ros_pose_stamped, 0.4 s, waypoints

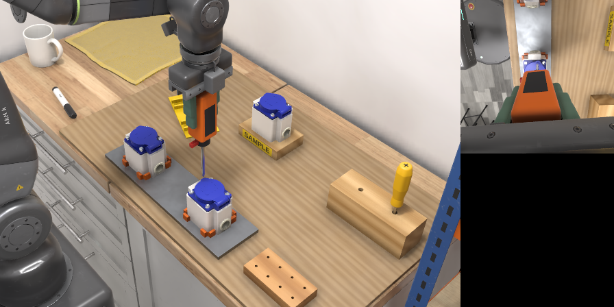R 424 -84 276, 0 1 -100, 100 6 0, 42. Base. Camera -133 -793 991, 49 56 -67, 75 -66 1
pose: {position: {x: 0.4241, y: -0.0842, z: 0.2758}, orientation: {x: -0.685, y: -0.729, z: -0.002, w: 0.001}}
gripper: {position: 0.0419}
base: {forward: 0.0000, left: 0.0000, turn_left: 0.000}

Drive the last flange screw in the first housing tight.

pose: {position: {x: 0.4414, y: -0.0846, z: 0.2628}, orientation: {x: -0.701, y: -0.713, z: -0.001, w: -0.002}}
gripper: {position: 0.0319}
base: {forward: 0.0000, left: -0.0002, turn_left: 0.000}
